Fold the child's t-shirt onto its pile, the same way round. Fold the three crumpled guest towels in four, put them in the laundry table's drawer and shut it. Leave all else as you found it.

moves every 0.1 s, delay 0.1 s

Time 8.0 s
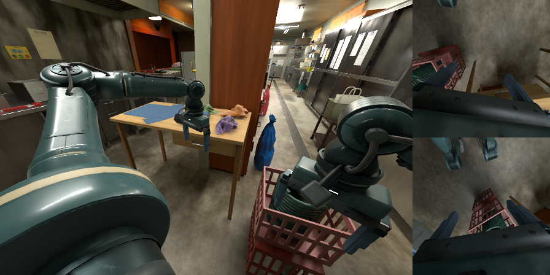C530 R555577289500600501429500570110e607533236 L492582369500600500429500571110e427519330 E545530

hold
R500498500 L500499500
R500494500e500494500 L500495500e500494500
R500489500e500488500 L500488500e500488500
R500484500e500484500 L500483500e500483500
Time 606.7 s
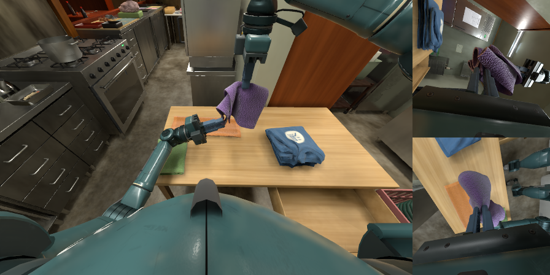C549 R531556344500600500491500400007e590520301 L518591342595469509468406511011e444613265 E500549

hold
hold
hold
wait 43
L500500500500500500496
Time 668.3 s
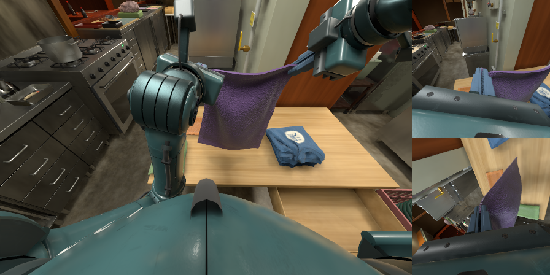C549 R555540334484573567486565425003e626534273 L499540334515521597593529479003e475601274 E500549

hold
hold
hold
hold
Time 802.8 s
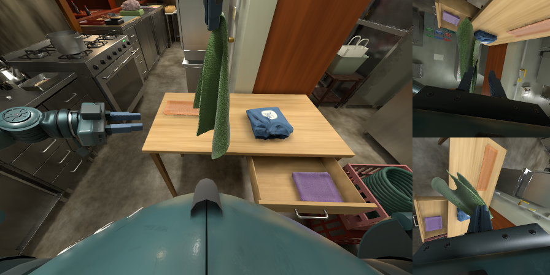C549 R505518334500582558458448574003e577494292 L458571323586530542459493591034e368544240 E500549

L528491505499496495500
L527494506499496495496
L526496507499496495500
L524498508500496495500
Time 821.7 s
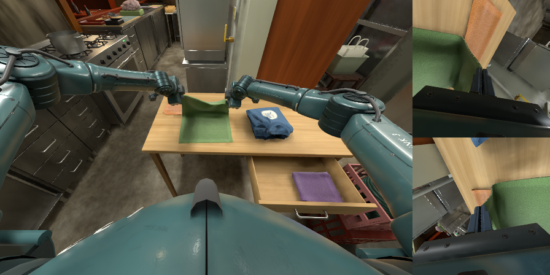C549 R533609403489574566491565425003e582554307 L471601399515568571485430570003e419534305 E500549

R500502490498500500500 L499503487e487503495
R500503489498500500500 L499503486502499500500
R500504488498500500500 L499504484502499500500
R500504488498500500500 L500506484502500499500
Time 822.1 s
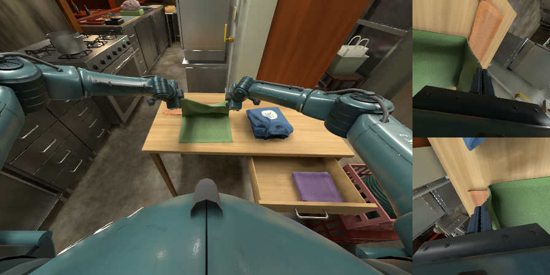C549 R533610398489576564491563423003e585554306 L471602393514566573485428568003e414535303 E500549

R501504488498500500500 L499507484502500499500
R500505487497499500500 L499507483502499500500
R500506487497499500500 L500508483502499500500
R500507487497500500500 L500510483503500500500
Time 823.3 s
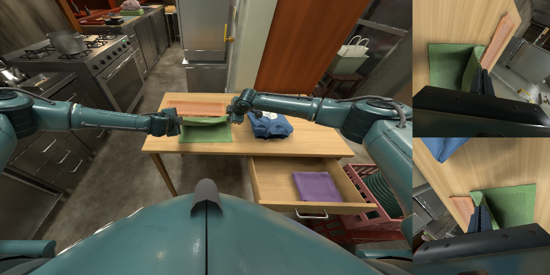C549 R533620382488584553492553415003e592556302 L470617372513558580483422560003e404549298 E500549

R500511491498500500500 L500515489502499500500
R499511491497500500500 L500516490
R500510492 L499516491502500500500
R500510493498499500500 L500516492
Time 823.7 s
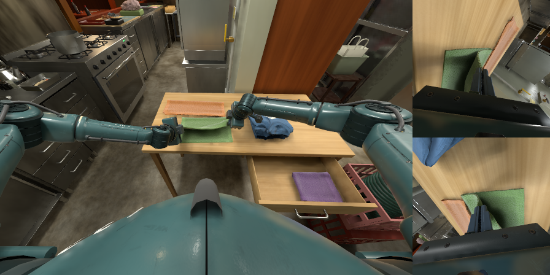C549 R533625378488586550492549413003e593558302 L470623367512556582483420558003e404555297 E500549

R500511493498499500500 L500515492501500500500
R500510494497500500500 L500514493502499500500
R500509495 L500514494
R499509495498500500500 L501513495501500500500
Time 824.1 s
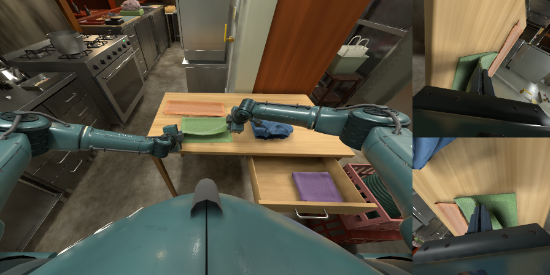C549 R533629375488587547493547412003e593560301 L470630364512554583482419556003e404561296 E500549

R500508495 L500511496501500500500e503506500
R500507497499499500500 L500510497
R500504498 L500506498501500500500
R500501499499500500500
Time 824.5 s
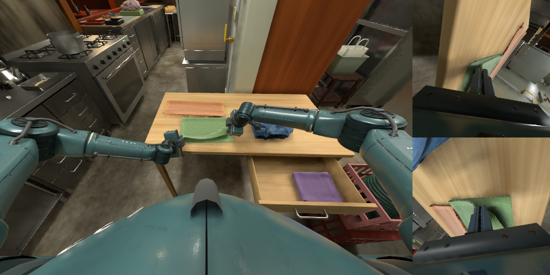C549 R533633374488588546493545411003e593561301 L470635362512554584482418555003e405564296 E500549

R500500500
hold
hold
hold
R500500498 L500500500
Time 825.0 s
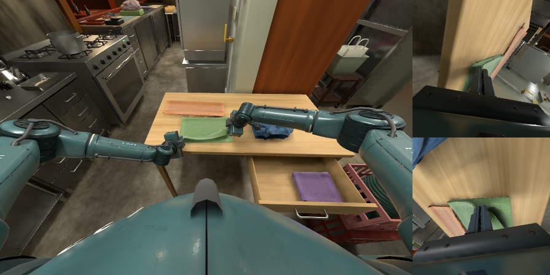C549 R533633374488588545493545411003e593561301 L470635362512553584482418555003e405564296 E500549

R500500497 L500500499
R500500496 L499501498
R500501496 L499501498
R501501496 L500500498
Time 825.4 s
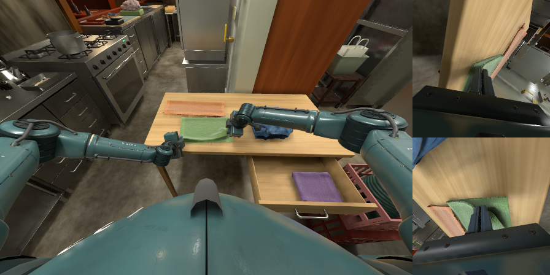C549 R533633372488588546493545411003e594561301 L470635361512553584482418554003e405564295 E500549

R501500496 L500500498
hold
hold
hold
R500500499500500500510 L499499501500500500510
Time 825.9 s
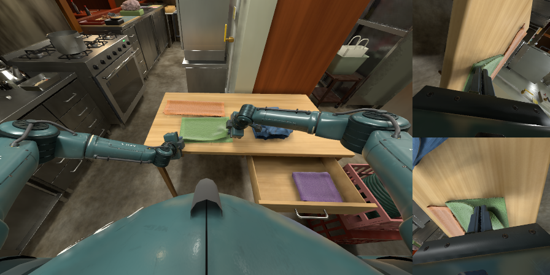C549 R533633371488588545493545411003e594561300 L470635361512553584482418555003e405564295 E500549

R499500497500500500514 L499499501500500500507
R500501496 L500498501
R500501497500500500509 L500498501500500500505
R500500497 L500498501
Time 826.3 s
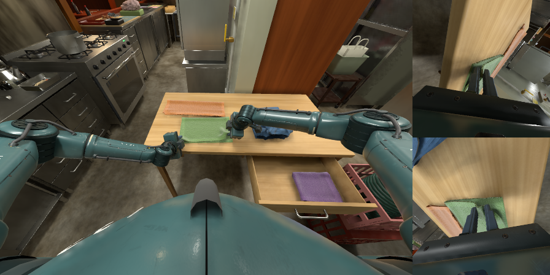C549 R533633370488588546493545411021e595561300 L470635361512553584482418555009e405563295 E500549

R500500496500500500509 L500498501500500500508
R500500496 L499498502
R500500497
hold
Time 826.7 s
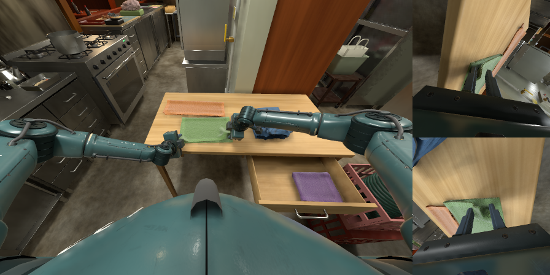C549 R533633368488588546493545411035e596561299 L470634362512553584482418555020e404563295 E500549

L500500500
hold
R500499500
R500495500 L500498498
R500490500 L499497496
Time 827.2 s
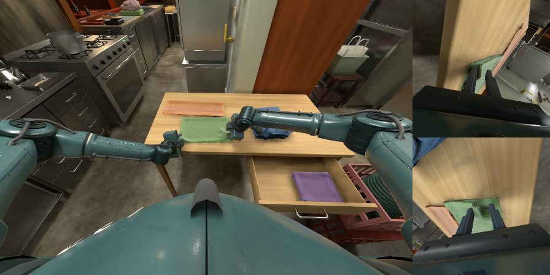C549 R533632368488588546493545411035e596561299 L470634362512553584482418555020e404563295 E500549

R500487500 L499496494
R500485500e503488501 L500495493
R500485500e503488501 L499494493
R500486500e503492500 L499493492
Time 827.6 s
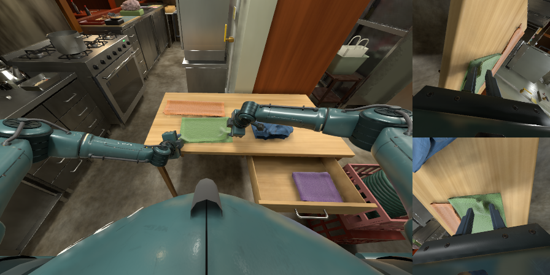C549 R533626368488588546493545411035e597557300 L469632359512553584482418555020e402562294 E500549

R500488499 L499492492
R500489497 L499491492
R500491492 L499490492
R500491489 L498490492
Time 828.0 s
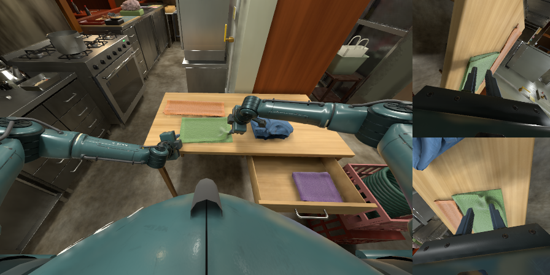C549 R533621366488588546493545411035e599554299 L469628355512553584482418555020e400560293 E500549

R500492486 L498490493
R500494485 L499491494
R500497486 L500492495e498493500
R500498488 L499493496
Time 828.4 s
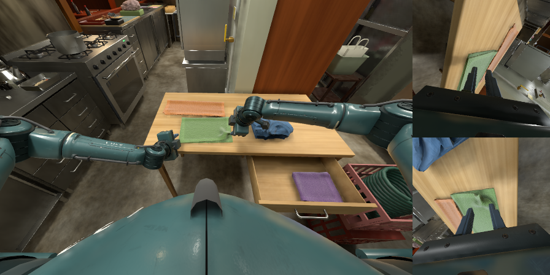C549 R533618360488588546493545411035e602553297 L468624352512553584482418555020e398558292 E500549

R500499492 L500496497
R500500497
hold
hold
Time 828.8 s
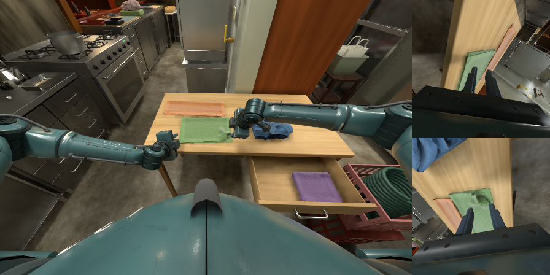C549 R533618358488588546493545411035e603553297 L468623351512553584482418555020e397557292 E500549

R500499494499502501500 L502498499499502502500
R500498487498505501500 L504496497497504505503
R500498483497507502500 L505495497496506506500
R500498482497507502500 L505496497495507506504
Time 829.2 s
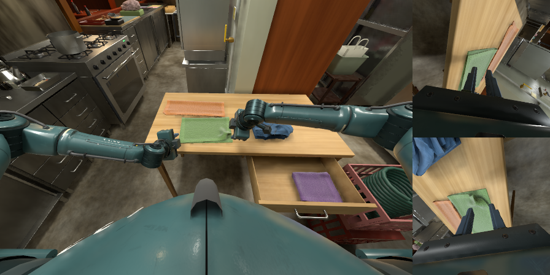C549 R533618353489589544486543411035e605554296 L470621351513557581490419558023e398554293 E500549

R500498481497508502500 L506495497494507507500
R499498480496509502503 L507494496494507507500
R500498479496509503500 L508495496494507508500
R500498478496509503500 L509495495494508509504
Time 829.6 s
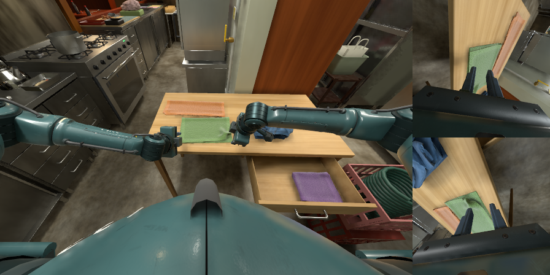C549 R533617344491591541473537411038e607554294 L473619349515566574506425566024e400547295 E500549

R500498477496510503500 L510495495493509509500
R499498476495511503500 L511495495492509509500
R499499477495511503500e502498499 L511495496492509509500
R499499478495511503500e502499499 L512496496493510510504e517476509
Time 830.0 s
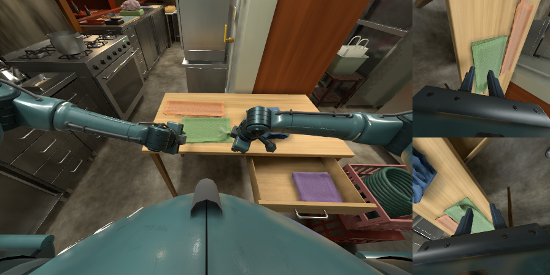C549 R533616334493593536457529414038e608554293 L478617347515576564525435572028e405538299 E500549

R499498479495511503500 L512496496493510510500
R499499479495512503503 L513497496492510510503
R499499481495512503500 L514498495491510510500
R499500482495512504500 L515499495492511511500
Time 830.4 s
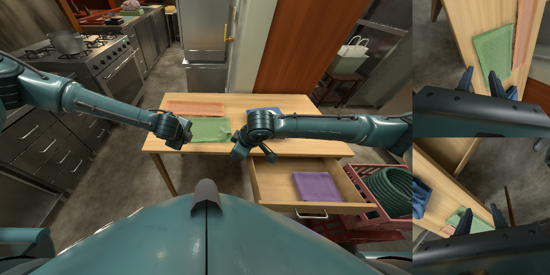C549 R532615325494595530441521422041e609555292 L484615345511585552546449573035e415529303 E500549

R499500483496513503500 L516499496493513509500
R499500485497514502500 L516500496493514506500
R497500485497513502500 L516500496493515505500
R497501485496513502500 L517501496493515505503
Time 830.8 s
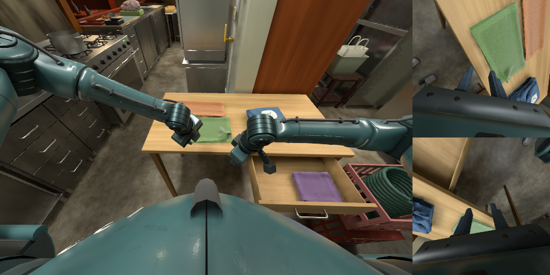C549 R532615318495596526426514435041e608558292 L491615343511591540566463566035e423525305 E500549

R497502486497513501500 L518501496493515505500
R497502487497513501500 L518501496493515505500
R496501487497513501500 L519501496493515505500e518500504
R496502488497513502503 L519502496494515505503e518502504
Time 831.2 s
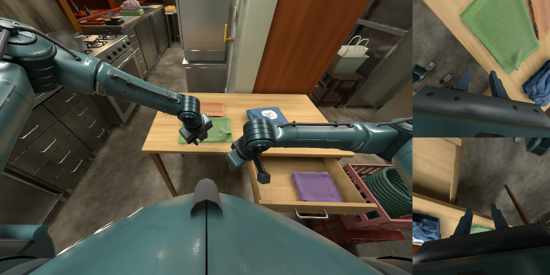C549 R530616312498598522413509451041e606560293 L499616341512596527582476552038e431525307 E500549

R496503489497513502500 L519502496494515504500e518505504
R495503490497512501500 L519502497493514504500e518508504
R495503490497512501500 L519502497494514504500
R496503492497512501500 L519503497495513504500
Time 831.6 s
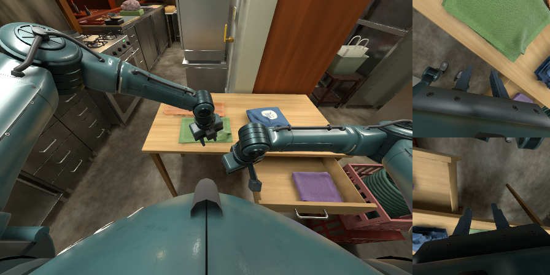C549 R528617307499598517405505468044e604563294 L508617340510598515593486535041e439529309 E500549

R495503493498511501500 L519503497495512504500
R495503494498511501500e495502503 L519504497494512504503
R496503495498510501500 L518504498495512504500
R496503496498509501500 L517503498496511503500
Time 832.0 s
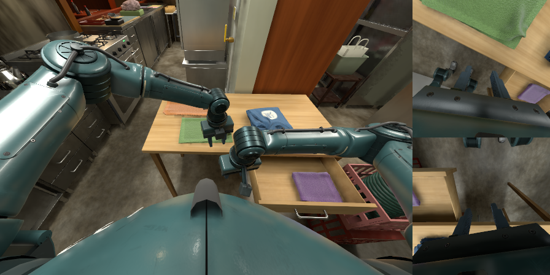C549 R526619304501599514401503484044e601565295 L516619338505600505598494518044e449534310 E500549

R495503496498508501500 L515503498496510503500
R496502497498508501500 L514504498496509503500
R497502498498507501500 L514504499497508502500
R497503498499506501500 L512503499497507502500
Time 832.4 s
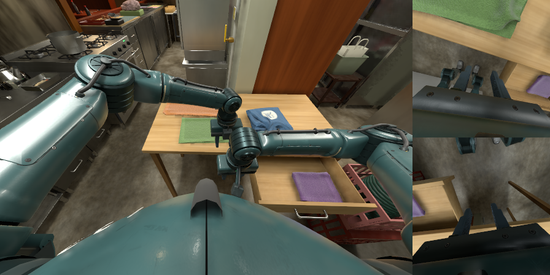C549 R524620303500599511400501497044e599567295 L522620338501600498600499504044e458539309 E500549

hold
R500500500500501500500 L502500500
R500500500
R500500500
B501501500
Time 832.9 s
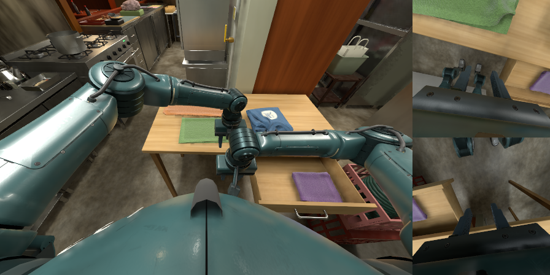C549 R524621302500599511400500500044e599568295 L524621337500600497600500500044e460540309 E500549

B506503500
B516506500
B529511500
R500501502499500500500 B540515500
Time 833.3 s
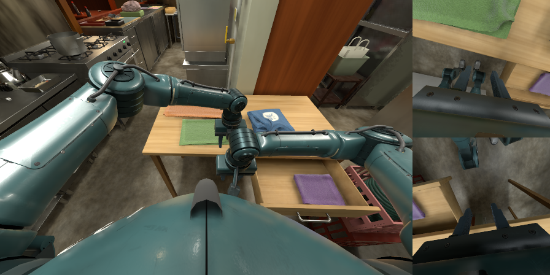C549 R524620303500599511400500500044e598568296 L524620338500600497600500500044e460540310 E500549

B547518499
B553521499
B557522499
B559523500
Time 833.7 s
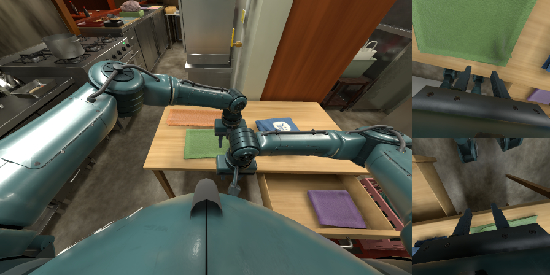C549 R524621303500599510400500500044e599568296 L524620338500600497600500500044e460540309 E500549

B556522500
B552520500
B546517499
B538514499
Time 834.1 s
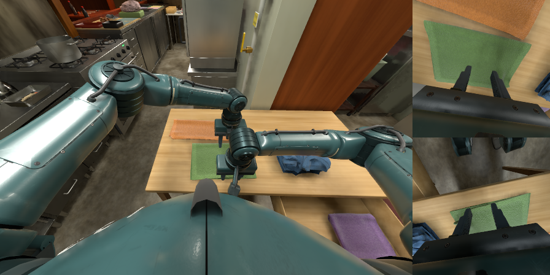C549 R524621302500600510400500500044e599568295 L524621337500600497600500500044e460540309 E500549

B527511500
B516507500
hold
hold
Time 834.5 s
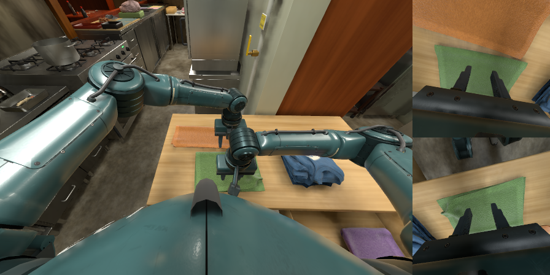C549 R524621302500600510400500500044e599568295 L524621337500600496600500500044e460540309 E500549

R500504500 L500504500 B500500500
R500509501 L499509501
R499513503499499500500 L499513503
R500514502 L499515502
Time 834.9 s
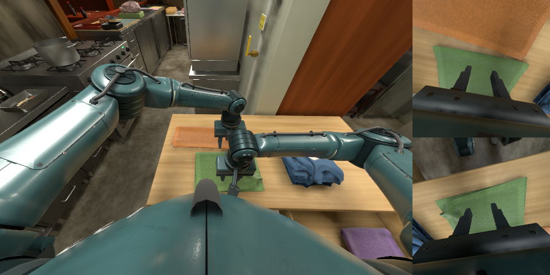C549 R524624303500600509400500499044e599569294 L524624338500600497600500500044e461543309 E500549

R500515502499500500500 L499515501
R499516503499500500500 L499516502
R499516502499499500500 L499516503
R500515502499499500500 L499515502
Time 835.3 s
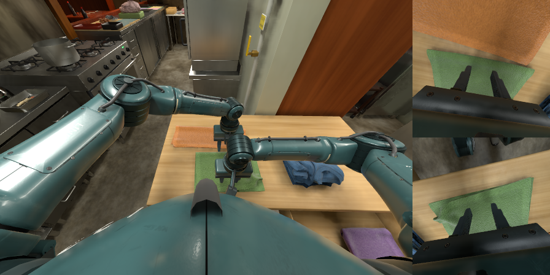C549 R524631304500600508400501498044e598572294 L523631339500600497600500500044e462548308 E500549

R500513502 L500512501
R499510501 L500510501
R500505501 L500506501
hold
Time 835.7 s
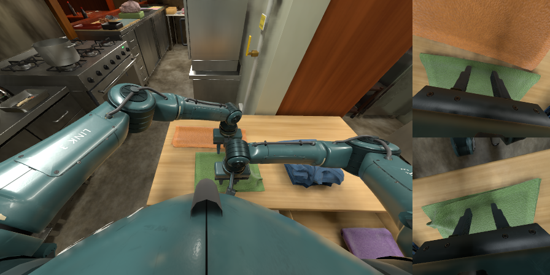C549 R524635305500600507400500498044e598574293 L523635339500600497600500500044e463551308 E500549

R500500500
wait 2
R500501500 L499501500
R500502500 L499503500
R500503500 L500504500
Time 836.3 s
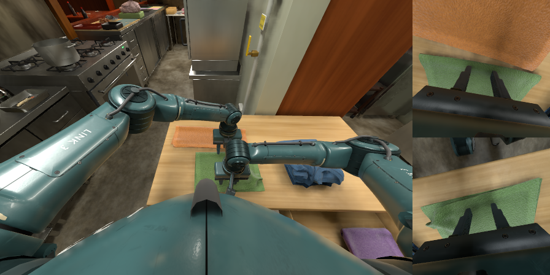C549 R524636305500600508400500498044e598574293 L523636339500600497600500501044e463551308 E500549

R500503500 L501503500
R500503500 L500503500
R500503500 L500503500
R500503500 L500503500
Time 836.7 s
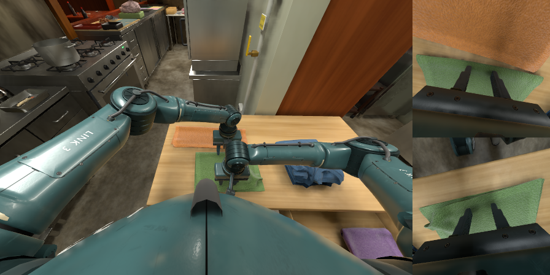C549 R524637305500600508400500498044e598575293 L523638339500600497600500501044e463552308 E500549

R500503500 L500503500
R500503500 L500503500
R500502501 L500503500
R500502501 L500504500
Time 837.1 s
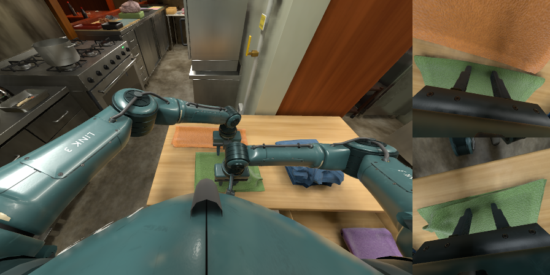C549 R524638305500600508400500498044e598576292 L523639340500600497600500500044e463553308 E500549

R500502500499500500497 L500504499500500500496
R500502500 L500504499
R500502500500500500497
hold
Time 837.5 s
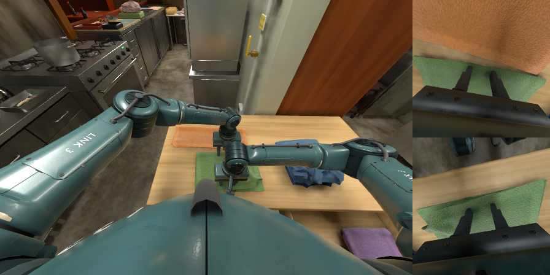C549 R524639305500600507400500498038e597576292 L523640340500600497600500500040e463554308 E500549

R500502500500500500497 L500503500500500500495
hold
R500502500
hold
R500503500500500500496 L499503500499500501496
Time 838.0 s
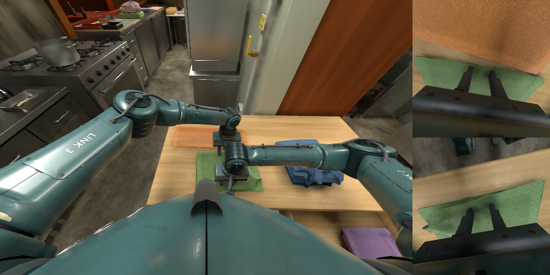C549 R524639305500600507400500498035e597576293 L523640340500600497600500500036e463554308 E500549

hold
R501502500500500500497 L499503500500500500497
hold
R500503500500500500497 L499503500500500500497
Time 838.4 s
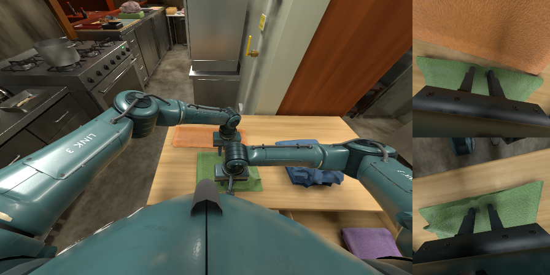C549 R523639305500600507400500498029e598576292 L523639340500600497600500500029e464554308 E500549

hold
R501502500500500500495 L500503500500500501495
hold
R501503500499500500495 L500503499500500500495
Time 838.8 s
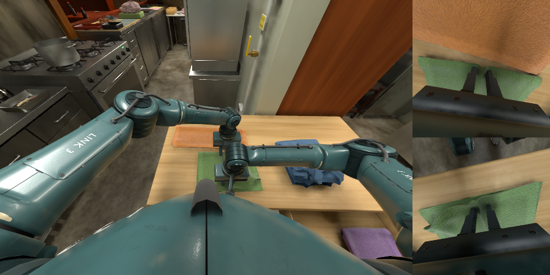C549 R523639305500600508400500498022e598576292 L523639340500600497600500500022e464554308 E500549

hold
R501502500500500500497 L499503500
R501503500
R500503500500500500497 L499503500499500500494
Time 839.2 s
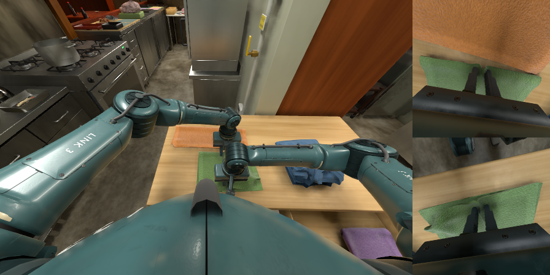C549 R523639305500600507400500498015e598576292 L523639340500600497600500500018e463554308 E500549

hold
R501503500500501499494 L499503500500500501493
L499503500500500501493
R501502500499500500497
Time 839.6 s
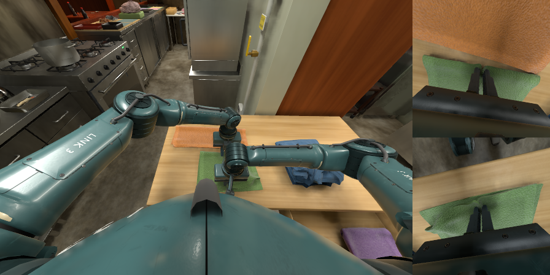C549 R523639305500600508400500498005e597576292 L523640339500600497600500500009e464554308 E500549

hold
R500503500500500500500
hold
R501503500
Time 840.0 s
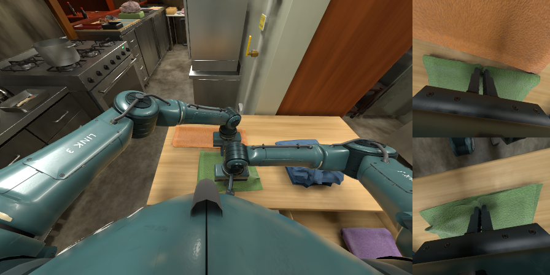C549 R523639305500600507400500498004e598576292 L523640339500600496600500500009e464554308 E500549

L499504500
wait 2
R501503500500500500510
R501503500500500500505
R500503500500500500504
